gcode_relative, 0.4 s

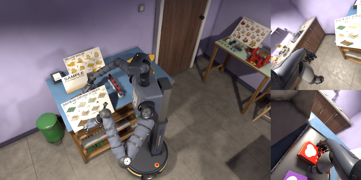R 525 -464 842, 0 0 -100, 89 45 0, 70, tips 15 4 124, 21 89 125, 4 89 125, -13 90 121, -27 88 110. L 455 176 1201, 1 0 -100, -97 26 0, 69, tips 15 -5 124, 20 -89 125, 4 -89 125, -13 -90 122, -27 -89 109. Base. Camera 333 948 2397, -15 -66 -74, -97 22 0

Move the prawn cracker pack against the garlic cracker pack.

T1 G91 G1 X0.5 Y0.7 Z-1.4 A0.0 B0.0 C0.0 S69.8
